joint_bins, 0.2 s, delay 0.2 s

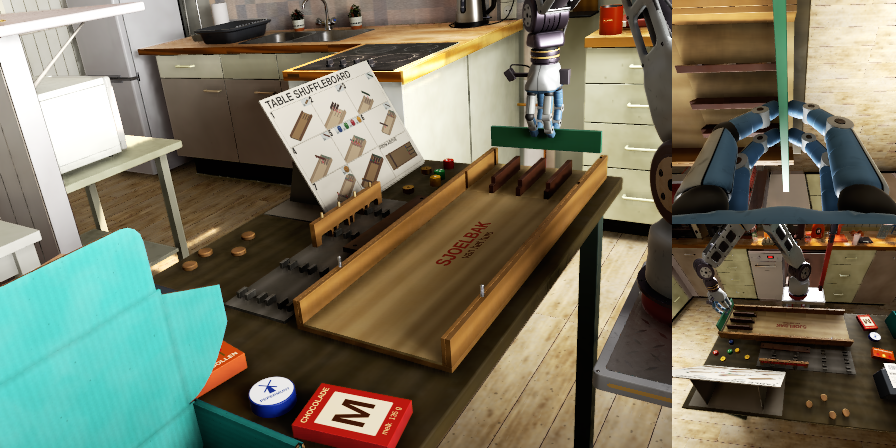R joints 50 31 93 0 57 40, 674 -451 111, 0 0 -100, -1 -100 0, 4, tips 19 -10 146, 18 10 146, -18 10 146, -18 -10 146. Torso joints 362. Base. Camera 227 961 543, 55 -74 -39, -82 -55 -12

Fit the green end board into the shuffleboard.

128 129 129 128 126 128 0 128 128 128 128 128 128 128 128 128 128 128 128 128 128 128 128
